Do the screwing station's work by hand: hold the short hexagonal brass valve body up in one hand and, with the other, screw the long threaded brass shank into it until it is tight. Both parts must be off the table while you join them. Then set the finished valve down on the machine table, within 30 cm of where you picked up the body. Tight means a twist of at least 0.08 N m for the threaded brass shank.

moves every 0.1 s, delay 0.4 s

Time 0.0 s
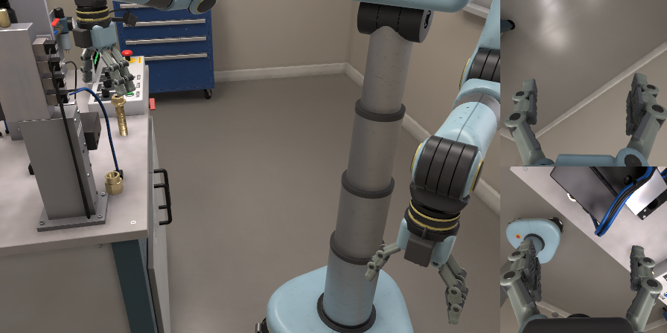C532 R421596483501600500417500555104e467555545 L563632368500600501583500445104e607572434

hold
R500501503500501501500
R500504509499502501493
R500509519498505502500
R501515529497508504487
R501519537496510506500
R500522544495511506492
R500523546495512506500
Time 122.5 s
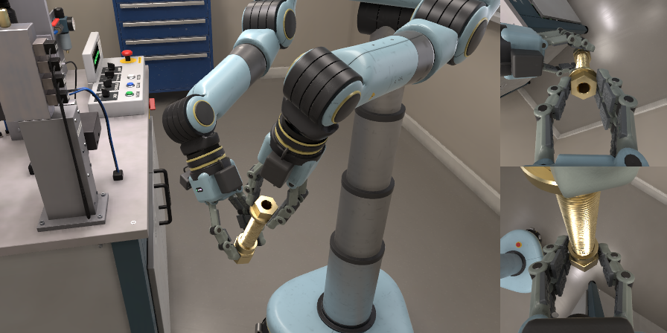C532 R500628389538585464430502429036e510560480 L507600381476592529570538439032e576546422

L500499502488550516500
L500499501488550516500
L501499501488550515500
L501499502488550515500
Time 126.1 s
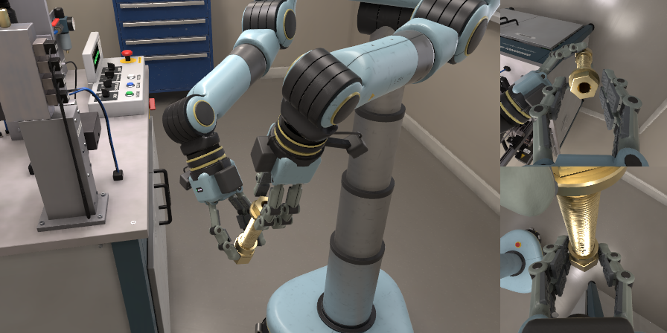C532 R500628389538585464430502429036e511560480 L507600381476592530541538417045e576545421

L500499501513450484500
L500499500513450484500
L501499501513451484500
L501499500513451485500
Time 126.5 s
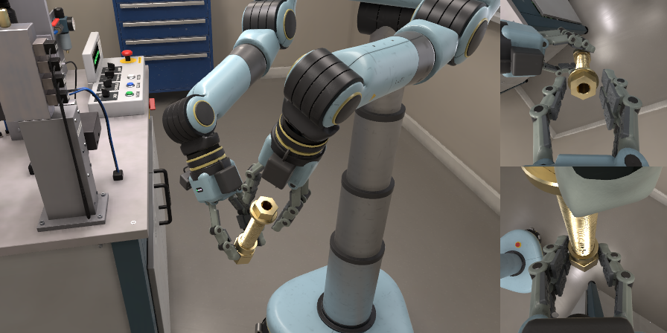C532 R500628389538585464430502429036e511560480 L507601381476592530592532477045e576546422

L501499501513450485500
L501499501513450484500
L500499501513451484500
L500500500513451484500
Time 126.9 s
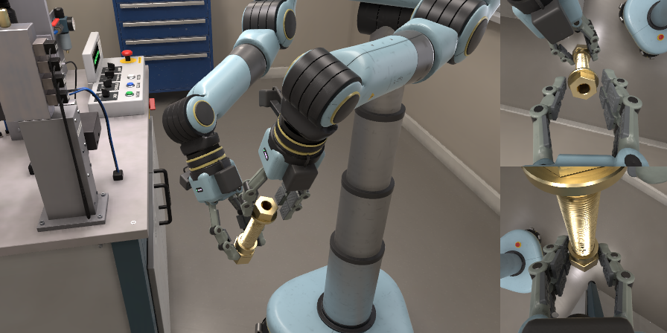C532 R500628389538585464430502429036e511560480 L507601381476592530586506551045e576546422

L500499500512454485500
L501499501507471491500
L501499502502490497500
hold
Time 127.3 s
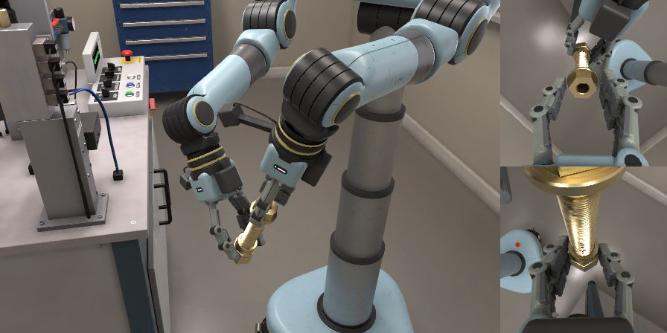C532 R500628389538585464430502429036e511560480 L507601381476592530527477593045e576546421

L500499500500500500460
L500500500500500500460
L501499500500500500460
L501499501500500500466
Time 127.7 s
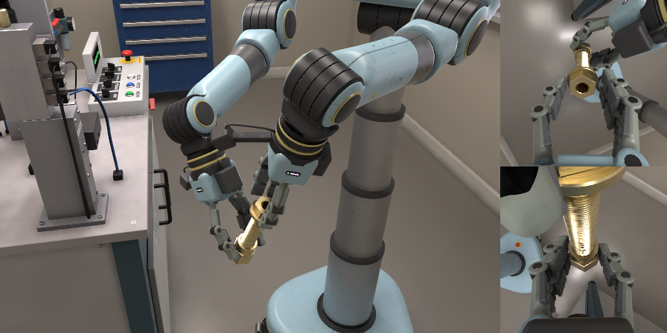C532 R500628389538585464430502429036e511560480 L507600381476592530501469595045e576546422

hold
hold
hold
hold
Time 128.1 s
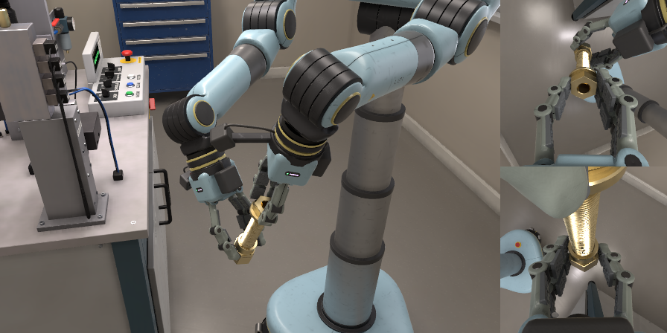C532 R500628389538585464430502429036e511560480 L507601381476592530500469595032e576546422

L501499501494521507500
L500499501489542513500
L500499501488549515500
L500499501488549516500
L501499501488550516500
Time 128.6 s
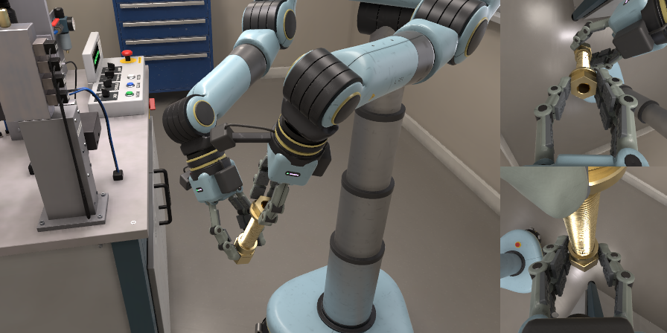C532 R500628389538585464430501429036e511560480 L507601381475592529513473595032e576546422

L501499502488550516500
L501499502488550515500
L501499502488550515500
L501499501488550515500
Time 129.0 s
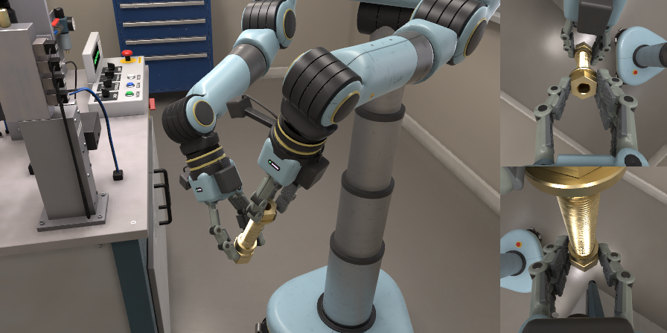C532 R500628389539585464430502429036e510560479 L507601381475593529578501563032e576546422

L501499501488550515500
L501499501487550515500
L501499501487550516500
L501499501488550516500
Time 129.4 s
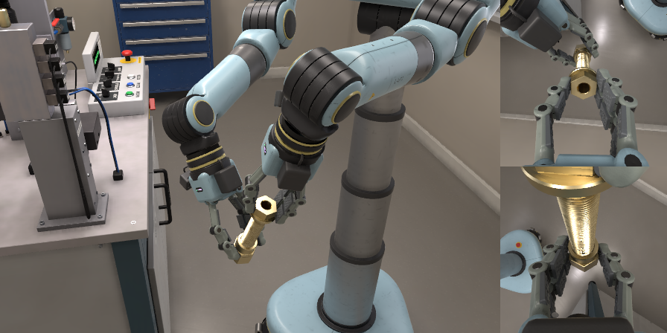C532 R500628389539585464430502429036e510560480 L507601381475592529596528492032e576546422

L501499501488550515500
L500499501487550515500
L500499502488550516500
L501499502488550516500
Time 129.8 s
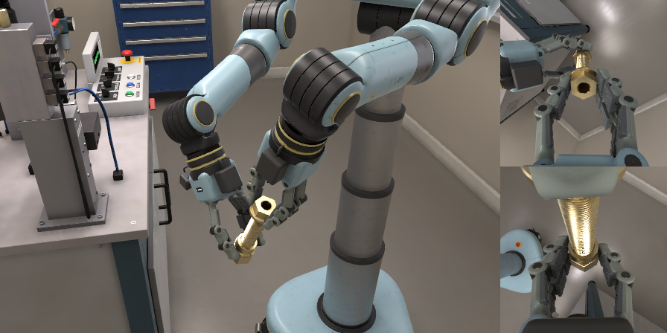C532 R500628389538585464430502429036e511560480 L507601381475592529555538425032e576546422

L501499502488550516500
L501499502488550516500
L501499502489550515500
L501499501488550515500
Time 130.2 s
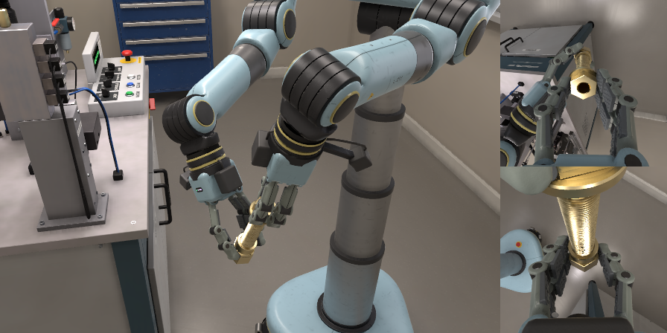C532 R500628389538585464430502429036e510560480 L507601381476593529480524405032e576546422

L501500501488550515500
L501500501488550515500
L501499501488550515500
L501499501487550515500
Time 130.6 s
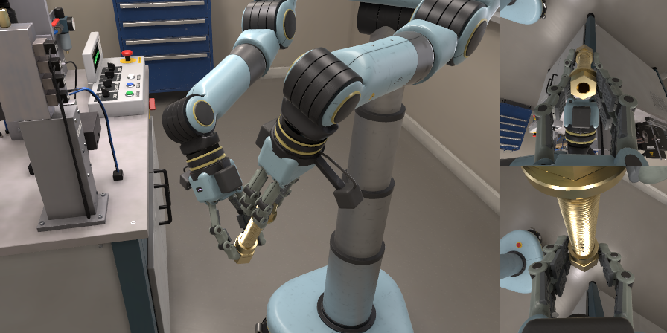C532 R500628389539585464430502429036e510560480 L507601381475592529418496443032e576546422

L501499502488546514500
L501499502493529509500
L501499501498511503500
hold
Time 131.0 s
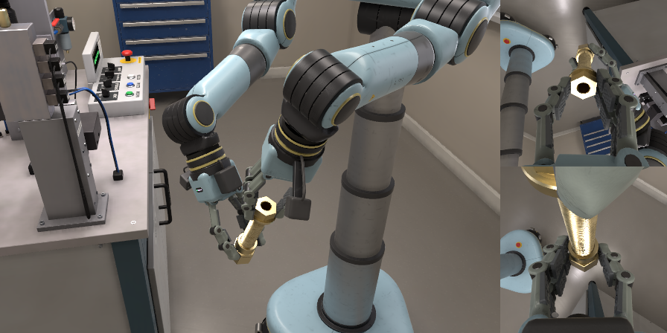C532 R500628389539585464430502429036e510560480 L507601381475592529406470516032e576546422

hold
L501499501500500500513
hold
hold
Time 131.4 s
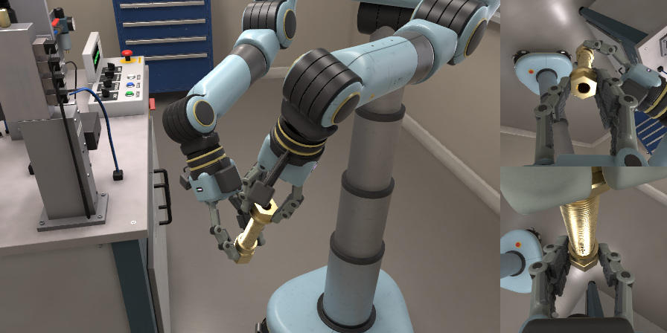C532 R500628389539585464430502429036e511560480 L507601381475592529416465541032e576546422

hold
L500499501501497499500
L500499501506479493500
L500499501511461487500
